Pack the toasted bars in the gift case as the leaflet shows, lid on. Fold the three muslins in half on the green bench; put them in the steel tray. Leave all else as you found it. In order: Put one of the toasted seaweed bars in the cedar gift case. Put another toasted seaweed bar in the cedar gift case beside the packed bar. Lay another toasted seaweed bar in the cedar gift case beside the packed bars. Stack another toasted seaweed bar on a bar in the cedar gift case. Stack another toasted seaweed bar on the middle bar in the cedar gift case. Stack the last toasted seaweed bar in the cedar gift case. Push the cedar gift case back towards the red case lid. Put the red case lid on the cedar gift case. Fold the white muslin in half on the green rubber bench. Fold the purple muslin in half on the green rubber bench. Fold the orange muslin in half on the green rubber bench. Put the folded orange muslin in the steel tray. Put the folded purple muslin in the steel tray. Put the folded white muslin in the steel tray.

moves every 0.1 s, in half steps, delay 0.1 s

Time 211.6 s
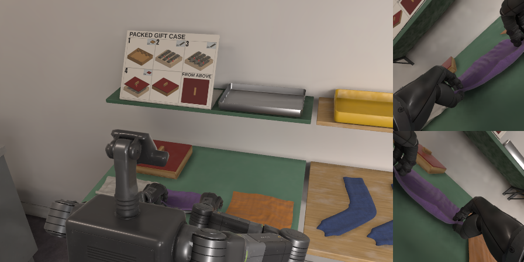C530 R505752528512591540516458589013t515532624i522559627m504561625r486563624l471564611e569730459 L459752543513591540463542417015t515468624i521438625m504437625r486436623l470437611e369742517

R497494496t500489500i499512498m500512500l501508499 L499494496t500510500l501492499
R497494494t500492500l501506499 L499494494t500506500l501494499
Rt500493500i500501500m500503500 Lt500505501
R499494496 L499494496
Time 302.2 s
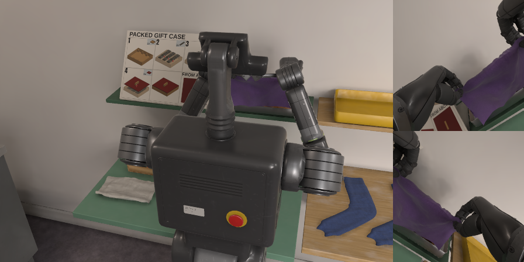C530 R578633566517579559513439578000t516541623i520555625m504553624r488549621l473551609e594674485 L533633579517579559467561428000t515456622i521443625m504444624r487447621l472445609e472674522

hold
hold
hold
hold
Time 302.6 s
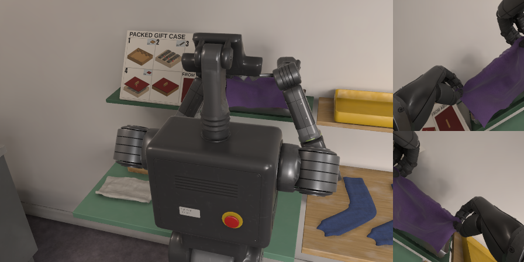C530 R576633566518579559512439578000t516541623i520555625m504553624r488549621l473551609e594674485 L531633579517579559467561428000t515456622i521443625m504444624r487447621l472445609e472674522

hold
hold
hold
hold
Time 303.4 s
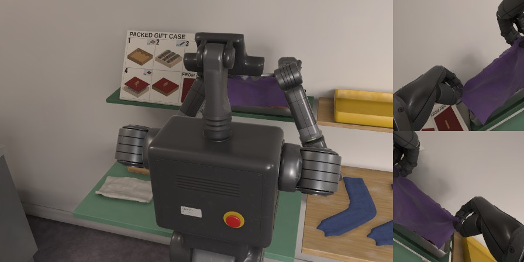C530 R577633566518579559513439578000t516541623i520555625m504553624r488549621l473551609e594674485 L532633579517579559467561428000t515456622i521443625m504444624r487447621l472445609e472674522

R506482515498500500500e519470510 L506482517e490470519
R509480523498502502500e525462513 L507480525498502500500e487464523
R509480527e529458512 L508482529498500500500e481460524
R510486532e529460508 L508486531498500500500e479460524
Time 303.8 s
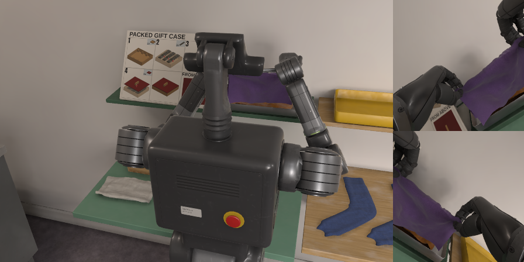C530 R578630570518580558513440579000t516541623i520555625m504553624r488549621l473551609e598668487 L533630583518579558466560428000t515456622i521443625m504444624r487447621l472445609e470668526

R512492532498500500500e528464505 L510490534e479462520
R512496534e515472506 L510494535e490472513
R510496534 L510498535498500500500
R510496534 L512498534
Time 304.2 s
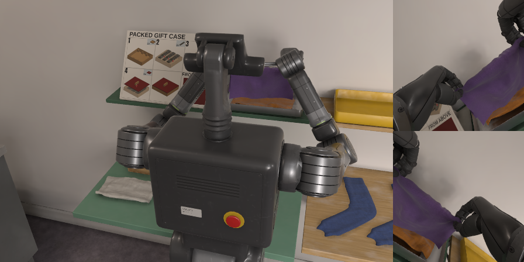C530 R581628577518581556514441580000t516541623i520555625m504553624r488549621l473551609e603661488 L535628590518580557466560427000t515456622i521443625m504444624r487447621l472445609e466661530

R510496534500500500500 L512496534
R510498535e503476508 L512496534
R510498535e513468506 L510498534500500500500e501476508
R512496534500500502500e509470505 L510498534e492468513
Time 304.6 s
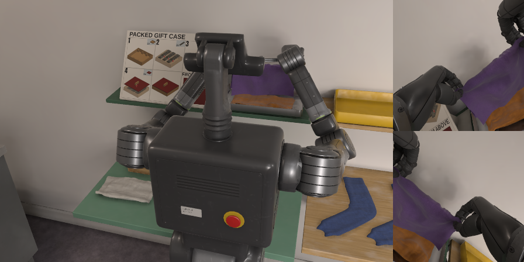C530 R583628584518581556514442580000t516541623i520555625m504553624r488549621l473551609e603658490 L538628598518581556466559426000t515456622i521443625m504444624r487447621l472445609e469658530

R512498534 L510496535500500500500e497468512
R510498534 L510498535
R510498534498500500500 L510498535498500500500
R510500534 L510500534
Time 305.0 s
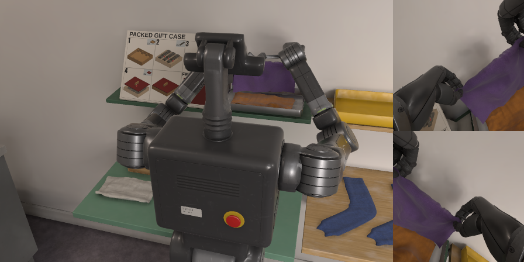C530 R585629592517581555514442580000t516541623i520555625m504553624r488549621l473551609e603653491 L540629605517581556466558426000t515456622i521443625m504444624r487447621l472445609e468653532

R510504532 L512502532
R510508532 L510508532500500500500
R508510529 L510512530
R508516529 L508516529
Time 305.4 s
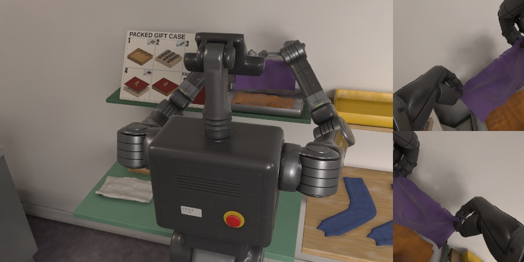C530 R587630599517582555514443581000t516541623i520555625m504553624r488549621l473551609e601650494 L542630613517582555466557425000t515456622i521443625m504444624r487447621l472445609e472650533

R509516527 L509516527
R507516525 L507516525
R505514521 L507516521
R504510515 L504510515
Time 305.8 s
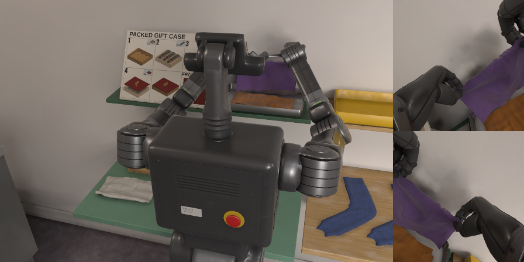C530 R589633605517582555514443581000t516541623i520555625m504553624r488549621l473551609e599649495 L544633619517582555466557425000t515456622i521443625m504444624r487447621l472445609e474649533

R503506508 L503506508
R502502502
hold
L498498498
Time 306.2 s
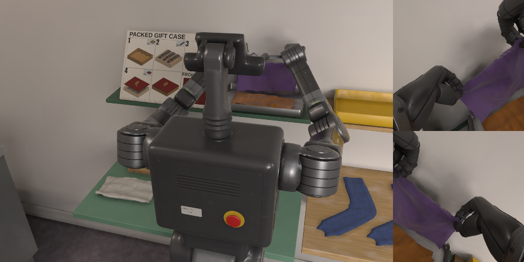C530 R590635608517582555514443581000t516541623i520555625m504553624r488549621l473551609e598649495 L545635622517582555466557425000t515456622i521443625m504444624r487447621l472445609e475648533

hold
hold
hold
hold
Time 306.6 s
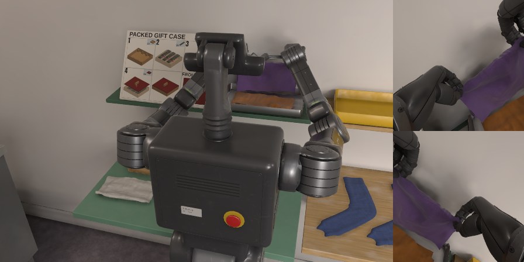C530 R590635608517582555514443581000t516541623i520555625m504553624r488549621l473551609e598649495 L545636622517582555466557425000t515456622i521443625m504444624r487447621l472445609e475648533

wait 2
R499498496 L499498496
R499500494 L497500494
R497504490 L495504489
R496508485 L496506487
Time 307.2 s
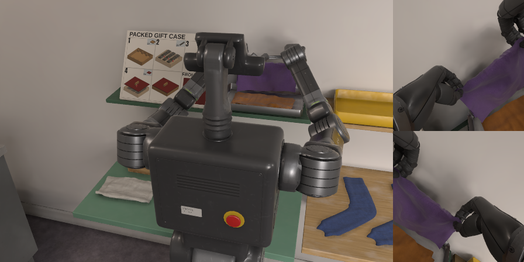C530 R590636607517582555514443581000t516541623i520555625m504553624r488549621l473551609e598649495 L545636621517582555466557425000t515456622i521443625m504444624r487447621l472445609e475649532

R496510483 L496508483
R496512481 L494512483
R496512483 L494514483
R494514483 L494514483500500502500
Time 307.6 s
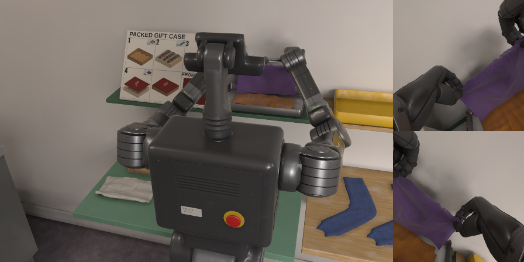C530 R590638605517582555514443581000t516541623i520555625m504553624r488549621l473551609e599652494 L544638619517582555466557425000t515456622i521443625m504444624r487447621l472445609e473652532

R496514485498500500500 L496514485498500502500
R498514488 L498514488
R497516490496500501500 L497516490496500501500
R497518490 L495518489
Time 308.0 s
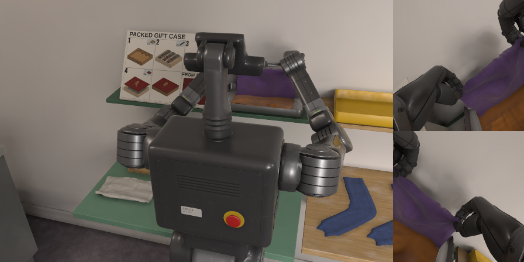C530 R589641602517582554514443581000t516541623i520555625m504553624r488549621l473551609e600655492 L544641616517582554466556425000t515456622i521443625m504444624r487447621l472445609e472655531

R497514490498500502500 L497514492
R497514492498500500500 L497514492498500500500
R499510494 L499508494
R499506494498500500500 L497506494
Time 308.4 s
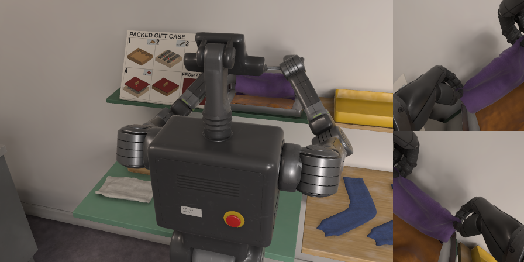C530 R588645601516583553515445582000t516541623i520555625m504553624r488549621l473551609e600658491 L543645615516583553465555424000t515456622i521443625m504444624r487447621l472445609e471657531

L499500496
hold
hold
hold
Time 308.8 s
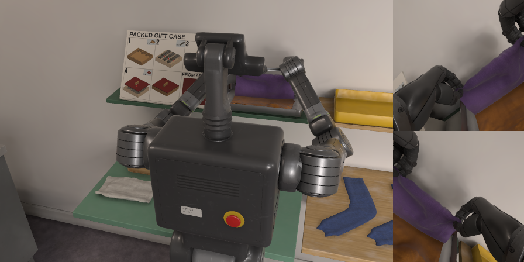C530 R588646600516584552515446583000t516541623i520555625m504553624r488549621l473551609e600658491 L543646615516584552465554424000t515456622i521443625m504444624r487447621l472445609e471658530

hold
L501496496
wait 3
R499500496 L499500496
R497502494 L497502492498500502500
R498508488498500502500 L496508487496500501500
R496510483496498501500 L496510483496500501500
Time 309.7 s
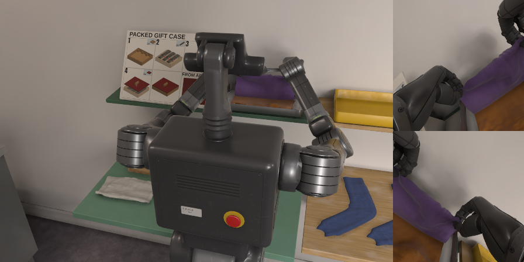C530 R588646600516584552515446583000t516541623i520555625m504553624r488549621l473551609e600659491 L543646614516584552465553423000t515456622i521443625m504444624r487447621l472445609e471658530

R495512479494498501500 L494514481494500501500
R493514479494500501500 L495514479494502501500
R493516477494500503500 L493516479494500501500
R493516479494500503500 L493516477494500501500
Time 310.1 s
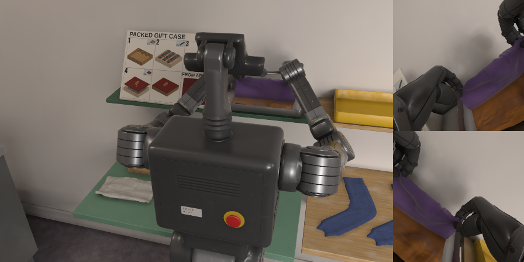C530 R587650596515586548515450585000t516541623i520555625m504553624r488549621l473551609e601661489 L542650610515586548464550421000t515456622i521443625m504444624r487447621l472445609e469660530

R495516477494500501500e509506491 L493514479494500503500
R495516477494500501500 L493516477494500503500
R495516477494500501500 L493516477494500503500
R493514479494500503500 L493516477494500501500
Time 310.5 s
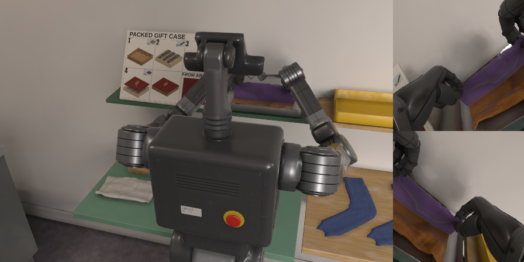C530 R586653592514588545516454587000t516541623i520555625m504553624r488549621l473551609e603663487 L541653606514589544464546419000t515456622i521443625m504444624r487447621l472445609e468662529

R493514477492500503500 L493514479492500503500
R493514477492500503500 L493516477492500503500
R493514477492500503500 L493514477492500503500
R493514477492500501500 L493514477492500503500
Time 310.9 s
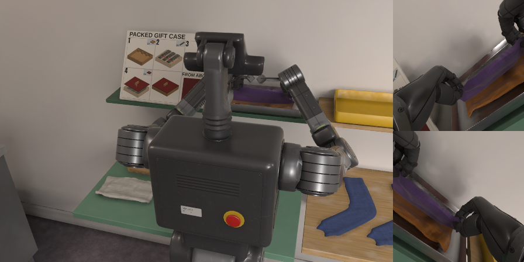C530 R584657588512591540516458589000t516541623i520555625m504553624r488549621l473551609e603665486 L539657602512591540463541417000t515456622i521443625m504444624r487447621l472445609e467664528

R493514477492500501500 L493512477492500503500e490502501
R493514479492500503500 L493514477492500503500
R495512479492500503500 L493512479492500501500
R494510481492500503500 L494510481492500501500
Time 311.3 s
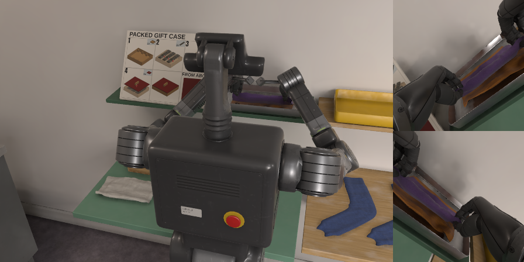C530 R583660584510593535517464592000t516540623i520555625m504553624r488549621l473551609e604667485 L538660597510593534462536415000t515456622i521443625m504444624r487447621l472445609e465665528

R496508485 L496508485494500501500
R497504490496500501500 L497504490
L499500494498500502500
hold
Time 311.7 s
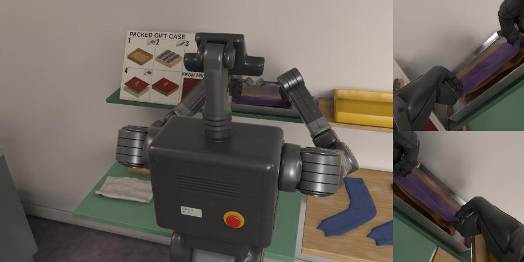C530 R582662581509595531518468593000t516540623i520555625m504553624r488549621l473551609e604667484 L537662595510595531462532413000t515456622i521443625m504444624r487447621l472445609e464666527

hold
hold
R498496498m500497499
R499494496496500501500t500504498i500498499m500503500r499507501l498506501 L499496496498500500500t501498499i500501499m500497500r500495501l500495501
R499492496494500501500t500489501i501511500m500514501r499518501l497516501 L499494496494500501500t500514502i500490500m500487501r500486501l499489501
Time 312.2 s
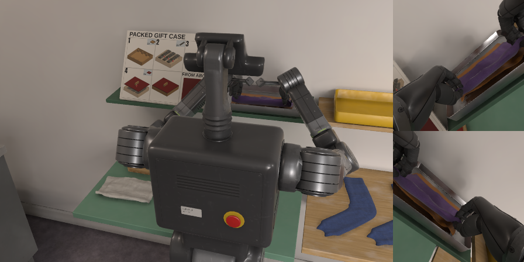C530 R582662581509595531518468593000t516540623i520555625m504554625r488549621l473551609e604667484 L537662595509595530462531413000t515456622i521443625m504444624r487447621l472445609e464666527

R499492496492500503500t499479501i501520500m500515500r500523501l499521500 L500492498492500503500t500525502i500482500m500483501r500483500l500480500
R498492498492500503500t499477502i500521501m500518501r501516500l501517499 L500490498492500503500t499525502i500482501m500484501r500482499l500486500
R498492498492500503500i500513500r501510499l501511499 L500490498492500503500i500489501l501491499
R499492496492500503500t500494500r500506499l501508499 L499492496492500503500l501494499
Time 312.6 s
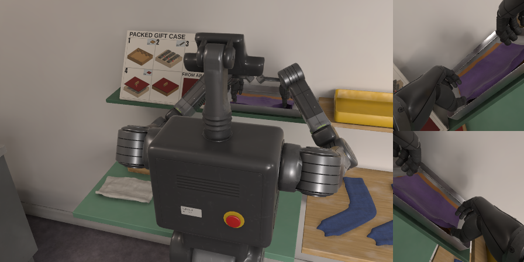C530 R582661581507597525518474595037t515521624i521574626m504571625r487571622l472572610e603665486 L537661595508596525461526412037t515479624i521426625m504427625r487428621l472427610e466664528

R499492496492500503500 L499492496492500501500r500498500
R499492496492500501500 L499492496492500501500
R498492498494500501500 L498494498494500501500
hold
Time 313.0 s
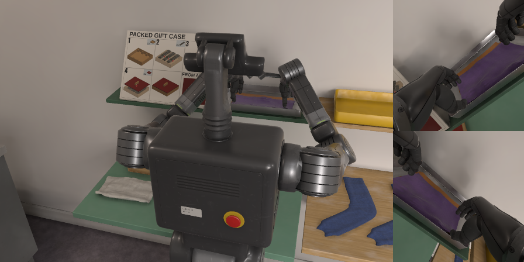C530 R582660580506598520518480596043t515518624i521576625m504575626r487576622l472578609e602662488 L537660594506598519461520410043t515482624i521424626m504425625r487424621l472422609e467662529

hold
hold
R499494496t500497500i500503500m500504499r500503500l500503500 L499492494t500503501i500497500m500496500r500497500l500497500
R499490492502502498500 L499488492502500500500
R500482488504502499500i500502500m500503500 L497480490504500499500t500502500m500497500
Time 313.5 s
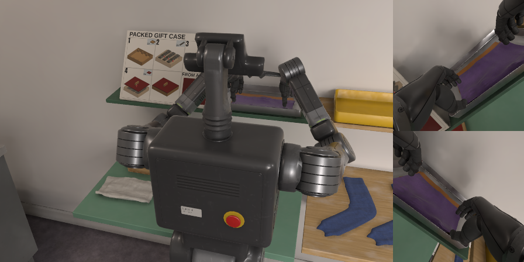C530 R582660580505598519519481596044t515518624i521577625m504576625r487577622l472579609e602662489 L537660594506598519461519410044t515483624i521423626m504424625r487423621l472421609e468661529

R498476486506500499500 L496476487506500499500
R496470481506500499500 L494470483508500497500
R495470477508500497500 L493470477508500497500
R493474473508500497500 L491474473508500497500
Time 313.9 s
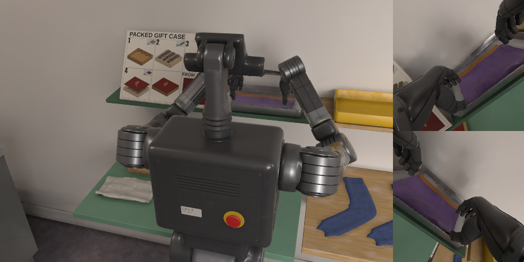C530 R581656578506597522519477595049t515515624i521579625m504579625r487579622l472581609e603662488 L536656592507597522461523411049t515485624i521421626m504421625r487421621l472419609e467661530

R490480470508500497500 L490480470508500499500
R490486466508500497500 L488484466508500499500
R491490463508500497500 L489488462508500497500
R489490460508500497500 L489490460508500497500
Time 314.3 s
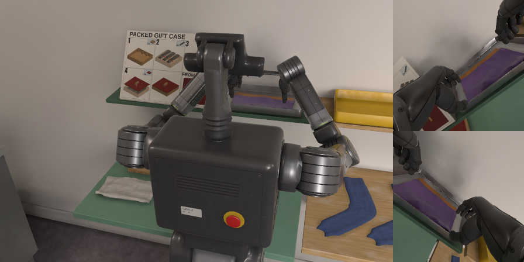C530 R580652573509596528519471594049t515515624i521579625m504579625r487579622l472581609e605663486 L534651587508596528462529412049t515485624i521421626m504421625r487421621l472419609e464662529

R489490462506500497500 L489492462508500497500
R490492466506500497500 L488492466506500499500
R492494469506500499500e512506487 L490494470506500499500
R493494477 L493494477
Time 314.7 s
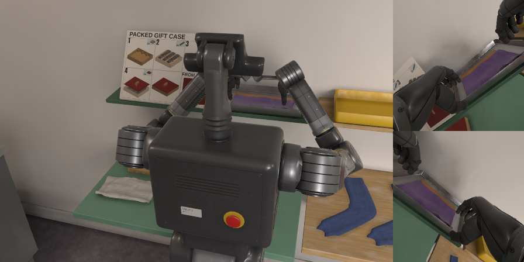C530 R578650566511594533518465592049t515515624i521579625m504579625r487579622l472581609e606666483 L532650580510594534462535414049t515485624i521421626m504421625r487421621l472419609e461666528

R494494483504500501500 L494496483502500498500
hold
R499498496
hold
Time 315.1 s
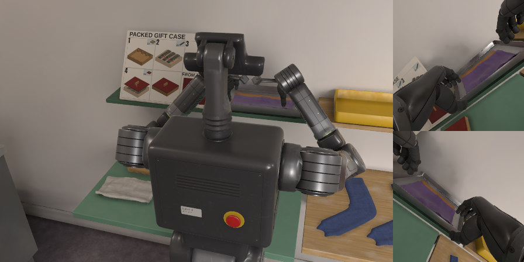C530 R577649563511593536518463591049t515515624i521579625m504579625r487579622l472581609e608667482 L531649577511593536463537415049t515485624i521421626m504421625r487421621l472419609e460667527

hold
B500502500
B498506500
B496513500
B493521500
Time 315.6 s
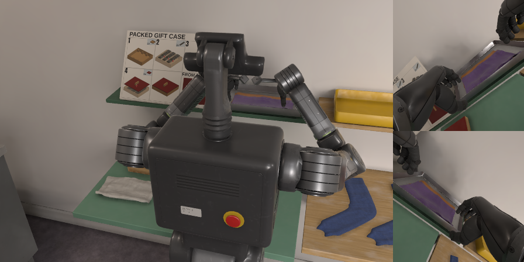C530 R577650563511593536518463591049t515515624i521579625m504579625r487579622l472581609e607667482 L531649577511593535462537415049t515485624i521421626m504421625r487421621l472419609e459667527

R490496497500500498500 L490496497 B491529500
B489536501
B487542501
B485547501
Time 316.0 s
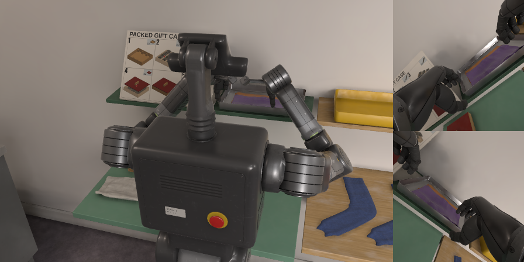C530 R565649562511593536518463591049t515515624i521579625m504579625r487579622l472581609e595667482 L519649577511593536463537415049t515485624i521421626m504421625r487421621l472419609e447667527

B484553500
B483557500
B481560501
B480564501
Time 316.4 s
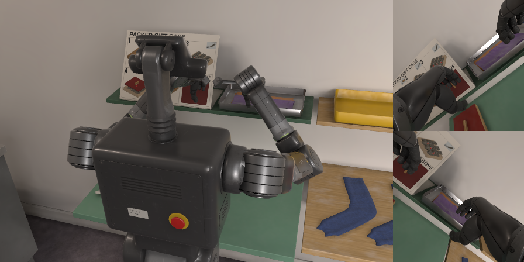C530 R542649563511593536518463591049t515515624i521579625m504579625r487579622l472581609e573667482 L497649577511593535463537415049t515485624i521421626m504421625r487421621l472419609e425667527

B479567501
B479569501
B478569501
B479569501
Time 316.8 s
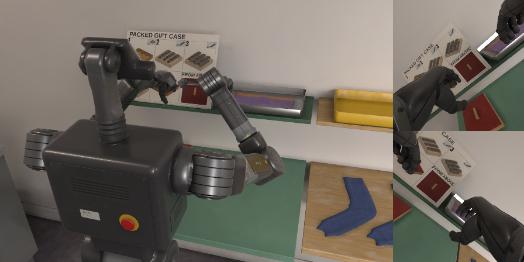C530 R513650562511593536517463591049t515515624i521579625m504579625r487579622l472581609e544667482 L467649576511593535463537415049t515485624i521421626m504421625r487421621l472419609e396667526

B479569500
B480567500
B480564501
B481561501
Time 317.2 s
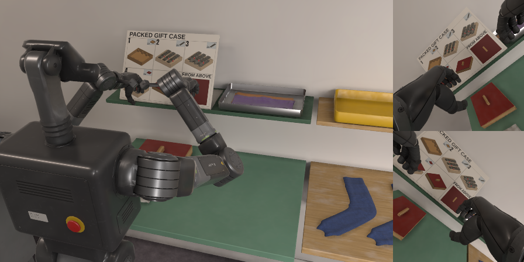C530 R483649562511593536517463591049t515515624i521579625m504579625r487579622l472581609e514667482 L437649576511593535463537415049t515485624i521421626m504421625r487421621l472419609e366667526

B482557501
B484552500
B485547501
B487542501
